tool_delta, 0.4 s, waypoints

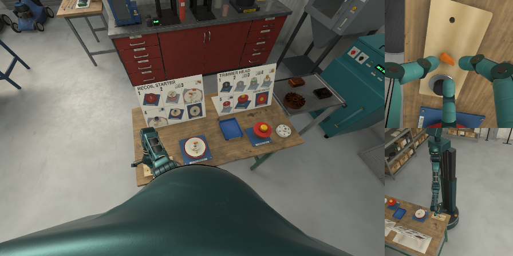R -209 863 276, 0 100 0, 3 0 100, 32, tips 0 -24 152, 21 12 152, -21 12 152. Base. Camera 918, 0 86 52, 100 0 0

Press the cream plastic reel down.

R500500505500500499501i500500500m500500500 B500500500
